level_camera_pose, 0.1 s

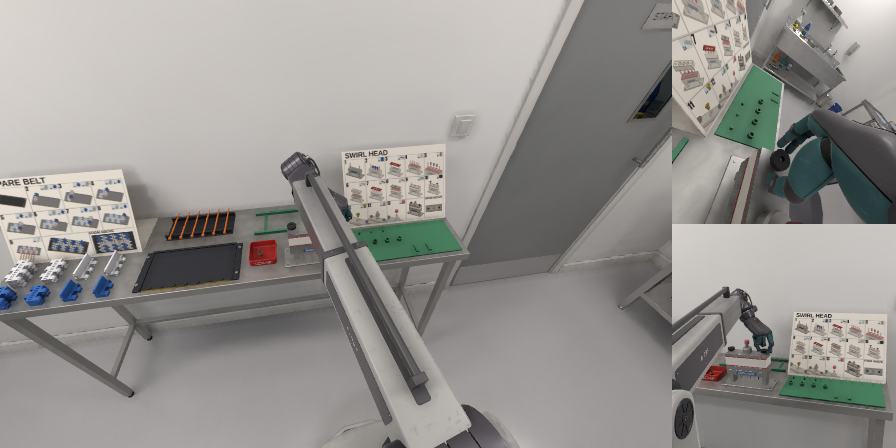R 0 624 690, 0 100 0, 99 0 -15, 38, tips 15 21 122, 23 74 123, 6 74 123, -9 31 77, -18 32 68. Base. Head -12 43. Camera 786, 0 68 73, 100 0 0
R500656423500600500599500485038t500500500i500500500m500500500r500500500l500500500 B500500500 E500500

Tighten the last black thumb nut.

R500656423500600500600500507038t500501500i500501500m500501500l500500501
